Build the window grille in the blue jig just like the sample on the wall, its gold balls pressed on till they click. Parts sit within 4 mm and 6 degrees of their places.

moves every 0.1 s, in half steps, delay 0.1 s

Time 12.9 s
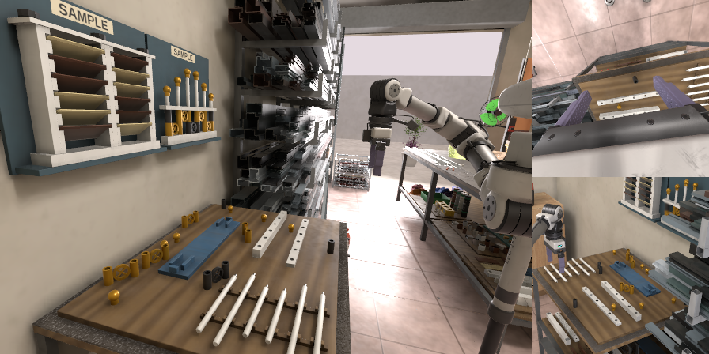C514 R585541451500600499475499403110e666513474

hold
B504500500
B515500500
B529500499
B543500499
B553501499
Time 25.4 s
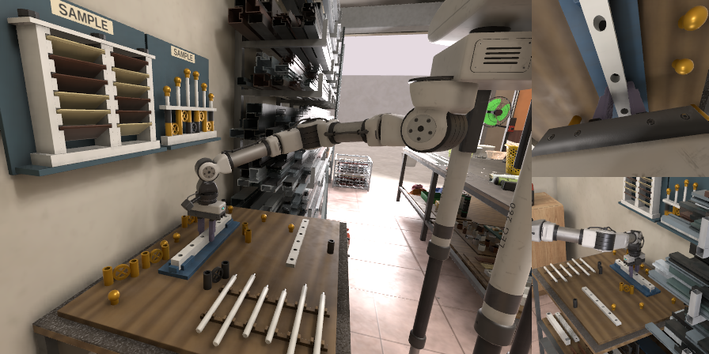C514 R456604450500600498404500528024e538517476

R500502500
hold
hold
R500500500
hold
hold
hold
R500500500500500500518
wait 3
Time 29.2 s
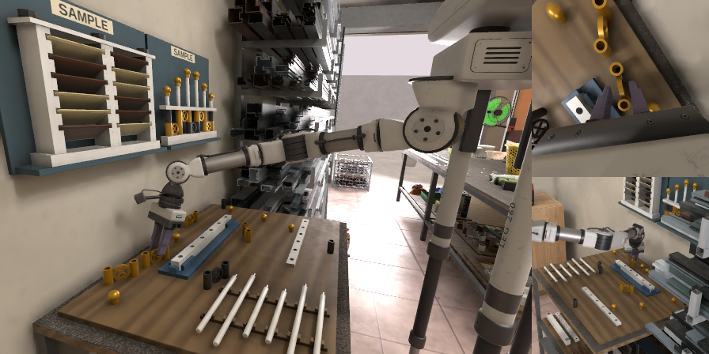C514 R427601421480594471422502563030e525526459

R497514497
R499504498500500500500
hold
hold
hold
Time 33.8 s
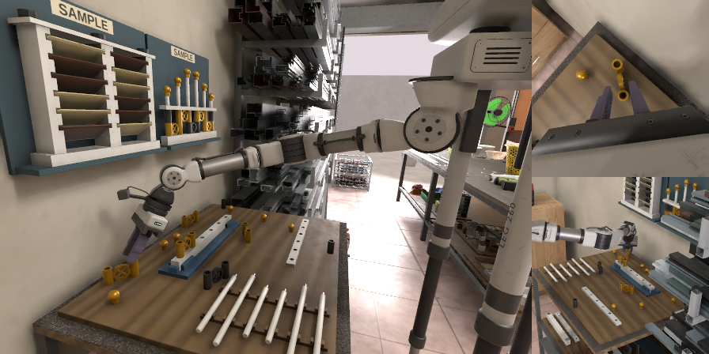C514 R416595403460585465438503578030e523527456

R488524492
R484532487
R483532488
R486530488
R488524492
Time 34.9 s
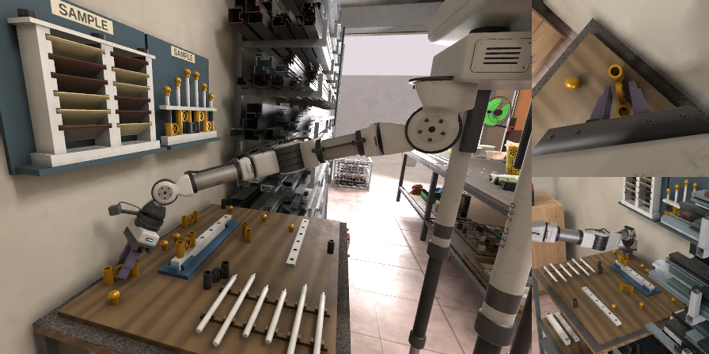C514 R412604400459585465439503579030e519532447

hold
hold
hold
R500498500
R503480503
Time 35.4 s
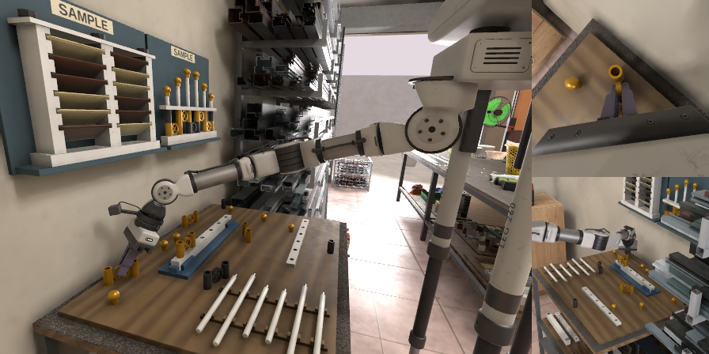C514 R412604400459585465439503579007e519532447

R508460509500498500500
R518454529500492500500e517476540
R533462551500488500500e529482556
R548478572499484498500e545494566
R559490583499480498500e555504569
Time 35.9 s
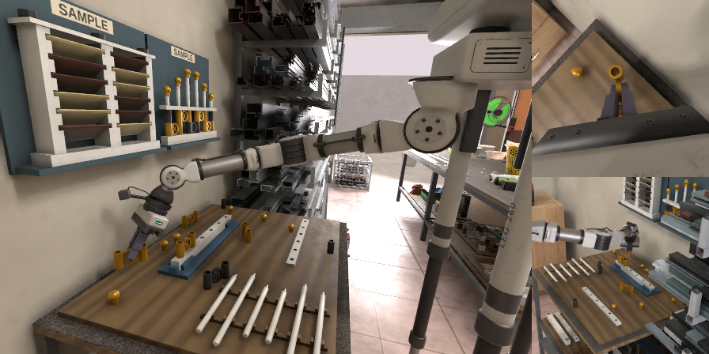C514 R417595408461585463434502575007e523528455

R563494588500478500500e557508565
R563494588500478500500e556508557
R561494589499480498500e556508550
R561494589499480498500e554506544
R561494589500478500500e550504540
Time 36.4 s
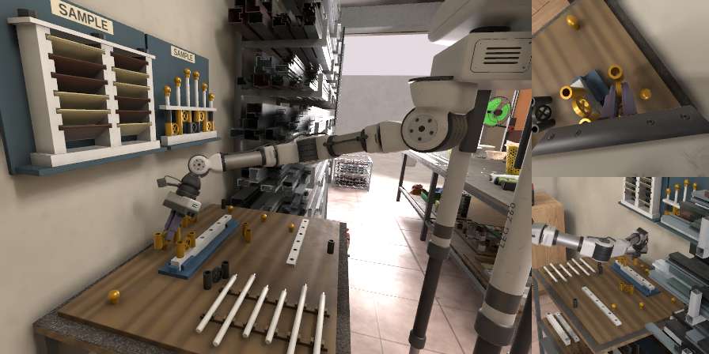C514 R432593431468584456421502561007e538530472

R561494589500478500500e549502535
R561494589500480500500e543500532
R561494589500480500500
R561494589502478499500
R563496588500478497500
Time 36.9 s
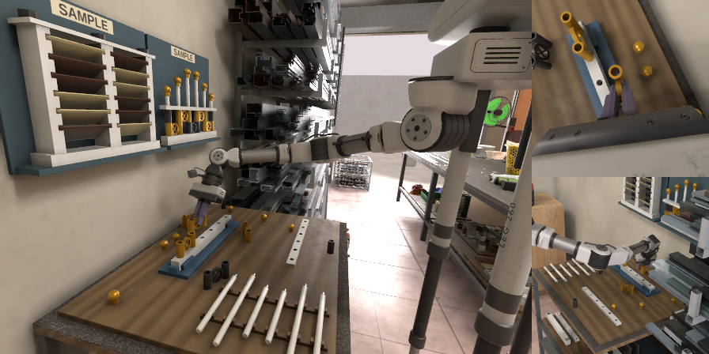C514 R448591455476584451410501544007e551530481

R560496588499480498500e527492517
R558496585500482500500
R545494566500484500500
R531496545500488500500
R515498522
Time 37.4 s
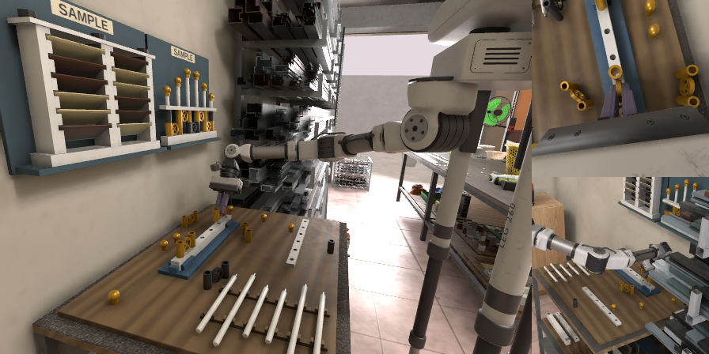C514 R462590476485583447404501529007e558529486

R506500508
hold
R500500500
R497502500
R497508500
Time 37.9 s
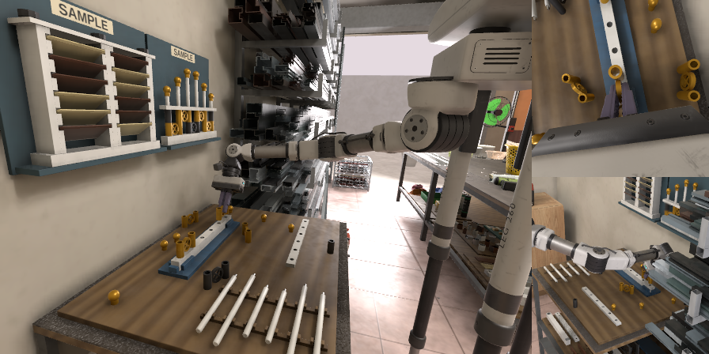C514 R463590478486584447404501527007e559529486

R500516500
R500518500
R500514500500500500519
R500508500
hold
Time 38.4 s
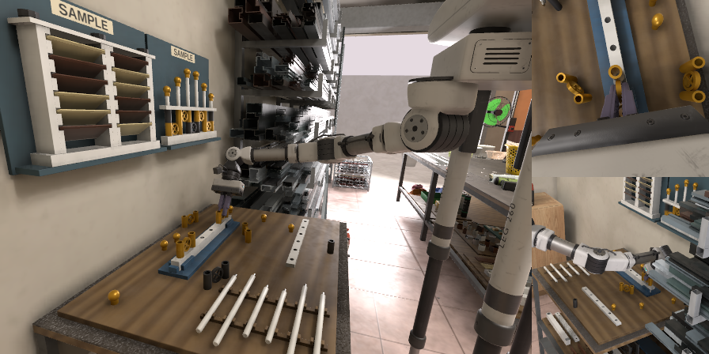C514 R463593478486583447404501527007e558531485

hold
hold
hold
hold
hold
hold
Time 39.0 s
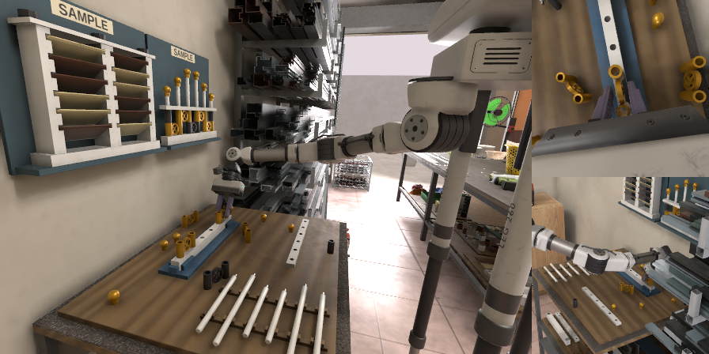C514 R463593478486584447404501527026e558531485

hold
R500476500
R500452500502500499500e503470510
R500444510507498499500
R499456524514496499500
R495484548529492497500
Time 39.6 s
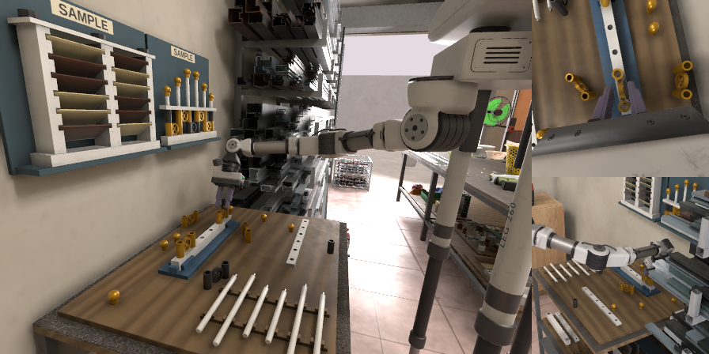C514 R463585479486585450404500527026e558526487

R492506570542488495512
R492518586549484494500
R490518590552484494500e466464489
R490518590555484495500e471468490
R490518590556484496500e477476490
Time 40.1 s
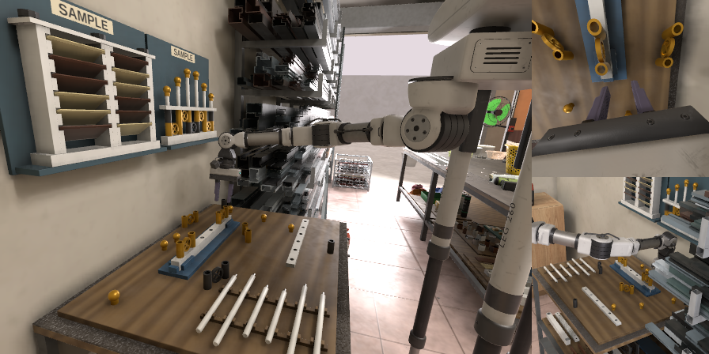C514 R461587499494599486401496514038e552517485

R490520590553484496500e480486488
R490520590553484496500e477490488
R489522588555484495500
R488522584555484495500
R491522569546486496500
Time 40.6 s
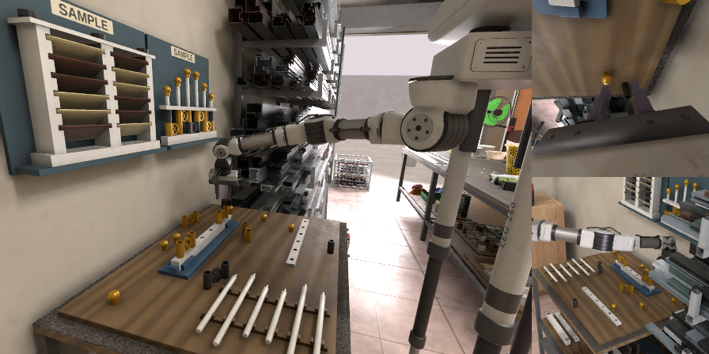C514 R458592520496596529400496499038e546514482

R493520552536490497500
R495512529520494499500
R498504510
hold
hold
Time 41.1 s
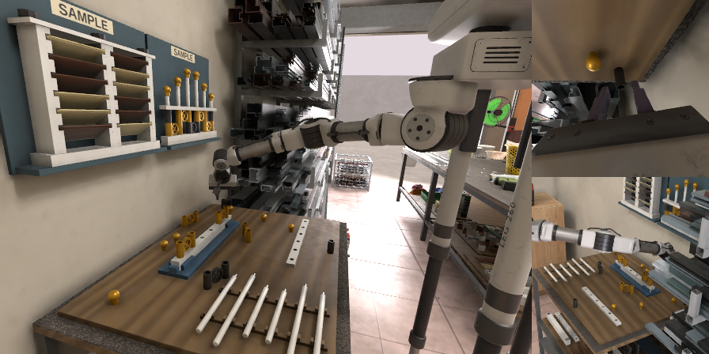C514 R457596532494585552400499491038e542516479

R499512506
R498524514
R498532520
R499532521
R498528520
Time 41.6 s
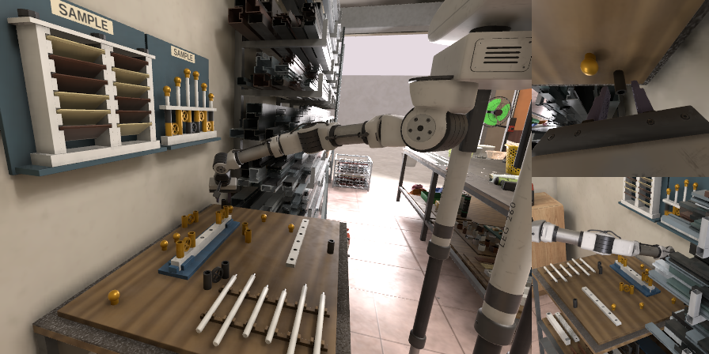C514 R456601535495585552400499491038e541520477

R497524515502500499462
hold
hold
R501498502
hold
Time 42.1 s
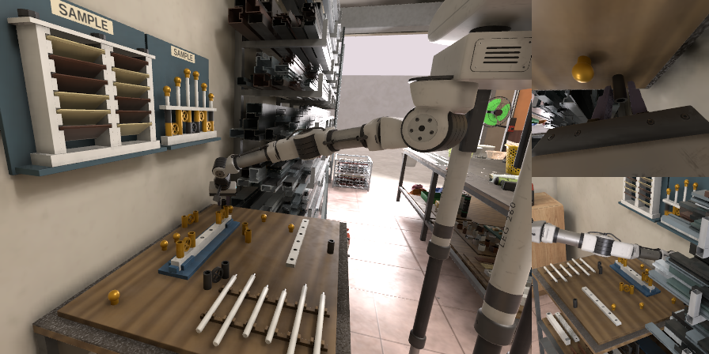C514 R456605537495585553400500491020e537525473

hold
R499498498
R499482493500496500500
R502464483500492500500e532456533
R507458461498480501500
R511464434498470501500
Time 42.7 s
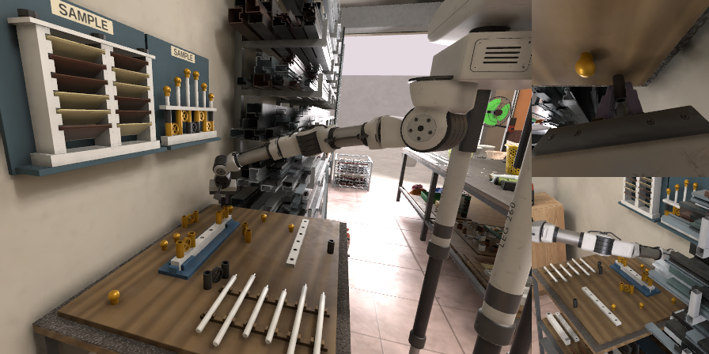C514 R456602536493585553401500488019e540520476

R514464415499460498500
R515462401499454498500e569442542
R516460392499452498500
R518460391500450500500e556446525
R515458391498450501500e551448518
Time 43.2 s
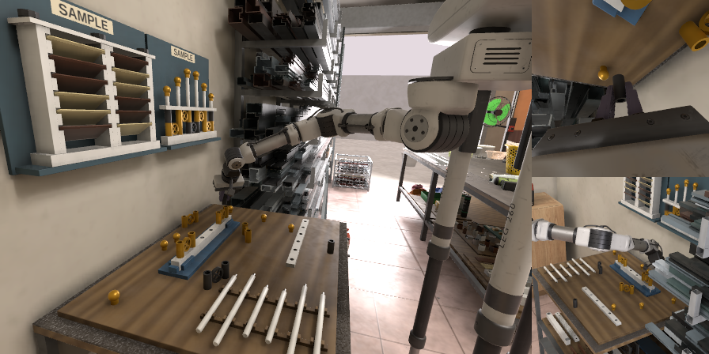C514 R460591514475584547411499454019e558505489

R514460393497450500500e547454514
R513466410499458498500e532466508
R509474434500470500500e521476504
R503486462500482500500
R500496484
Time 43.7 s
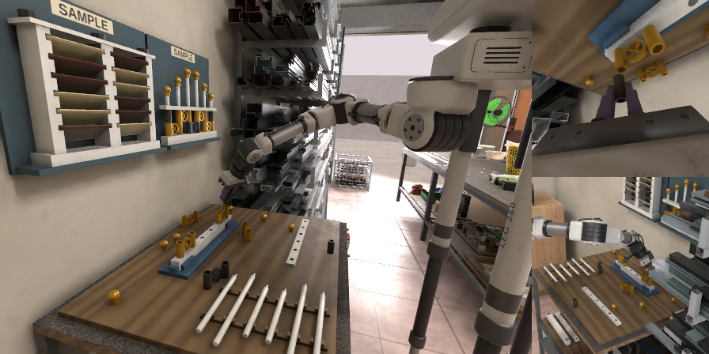C514 R464580490458584534436499423019e568494492

hold
hold
R498508501
R500516500
R500518500
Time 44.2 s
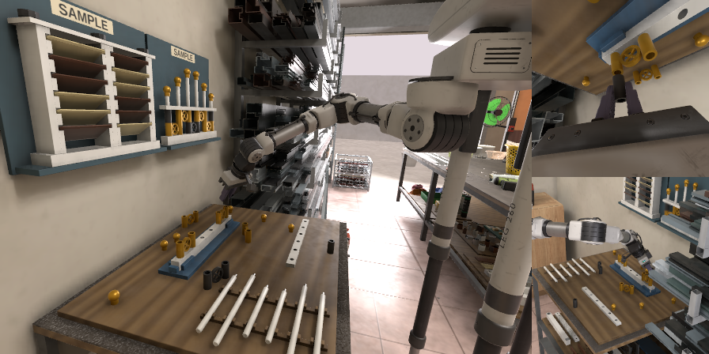C514 R464581488457584532438499421019e569494492

R500514500500500500516
R500508500
hold
hold
hold
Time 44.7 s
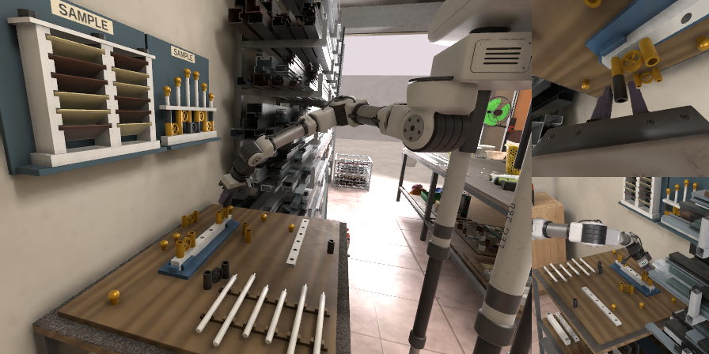C514 R464583488457584532438499421034e568497493

hold
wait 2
R500478500
R499456498e506468498
R499446493499496498500e507460497
R501454482499492496500e507464497
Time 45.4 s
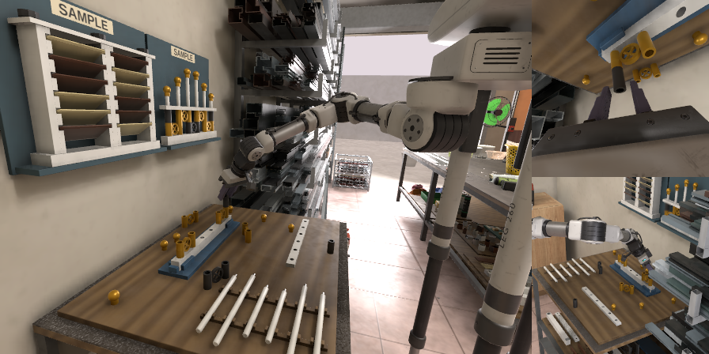C514 R464579488457584532438499421035e569494492

R502480458501480492500e499476496
R502504432502466486495e482482491
R504522412502456483500
R506526405502452480500
R506526403501452479500e463496486
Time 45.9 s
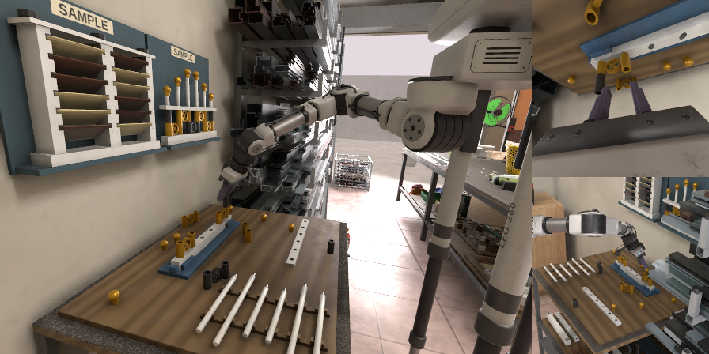C514 R465575474458588523458504409035e567488491

R508526404501452479500e458496483
R508526404502452480500e458500483
R508526401502452480500e452506479
R508526401501452479500e447508476
R508526404502452478500e445510473
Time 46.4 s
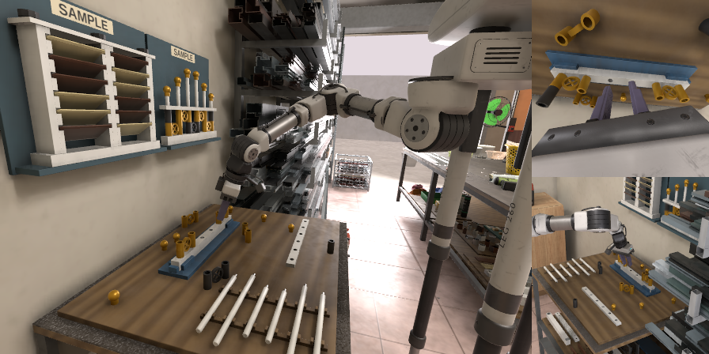C514 R467583446469595507508510401030e556488486

R509524406502452480500e445512470
R509524406502452480500e441518465
R509524406502452480500e441518462
R509524406501452479500e436524456
R510526407501452479500e440524454
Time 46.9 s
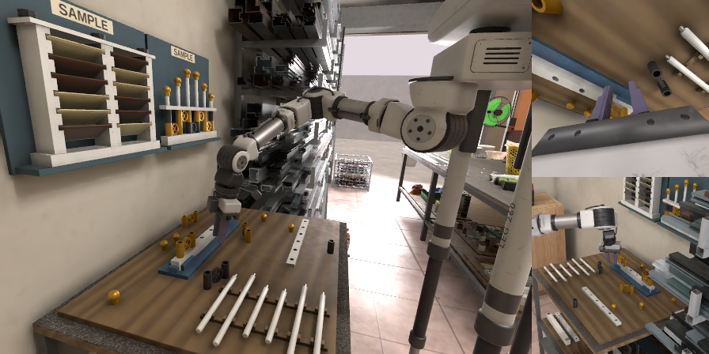C514 R471589421486599499552507415030e541491477

R508524411502452480500
R506518428503462485500
R504512448501474489500
R504506473501486494500
hold
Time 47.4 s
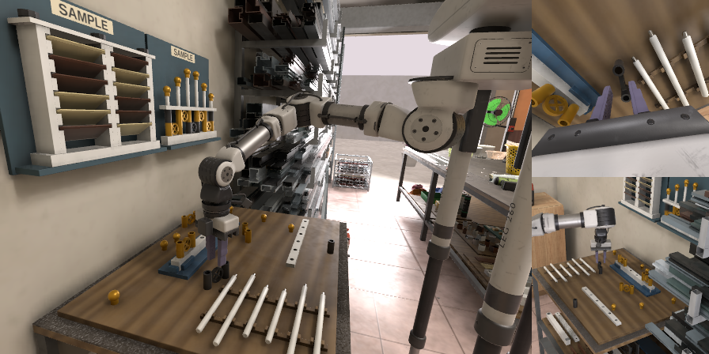C514 R473594402501600499578498437030e527498465

R500500500
hold
R500502500
R500512500
R500526500
R500536500e493518495
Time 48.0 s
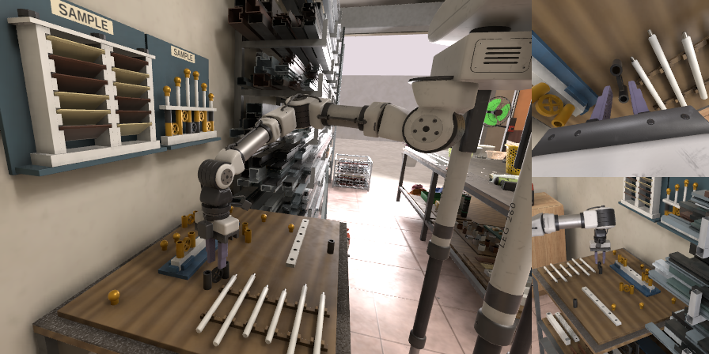C514 R473596402501600499578499438030e527499465

R500538500e495518494
R500536500e493518495
R500528500e497516497
R500512500
R503508500
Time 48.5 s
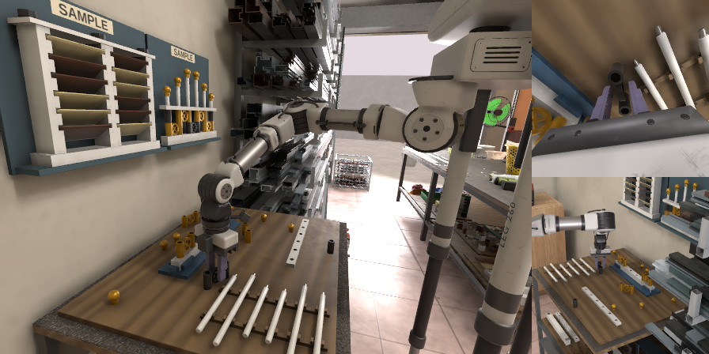C514 R473605402501600499578499437030e525503463

hold
R500500500500500500470
R500500500
hold
hold
hold
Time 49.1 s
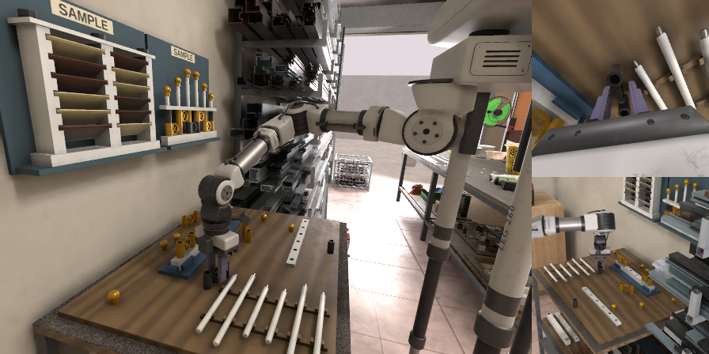C514 R473605401501600499578499437030e525504463

hold
hold
hold
R500496500
R498478504500498500500
R496458514500496500500
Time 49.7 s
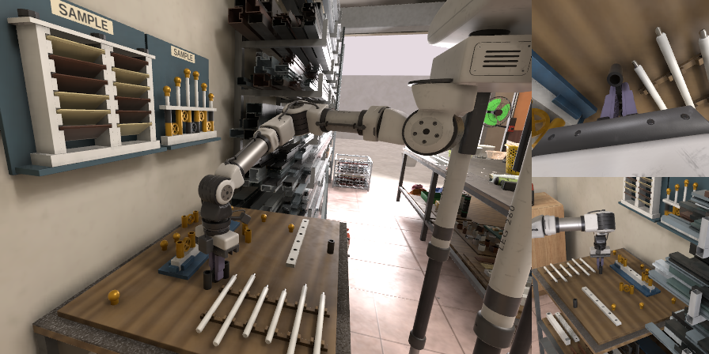C514 R473604401501600499578498438007e525504463

R486454540500492500500
R476462566500486500500e524480527
R470474591500480500500e532486533
R466484602500476500500e529496530
R466490607500474500500e531502529
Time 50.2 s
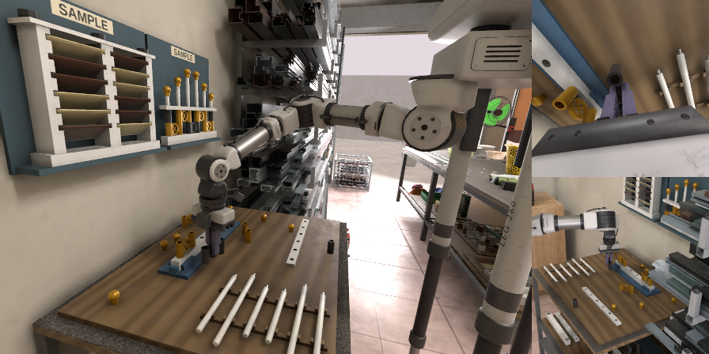C514 R468595414501600499584499446007e531499469

R462488610500474500500e527504524
R464490608500476500500e519508518
R467490603500476500500e513510513
R473492581501480502500
R481494556501486502500
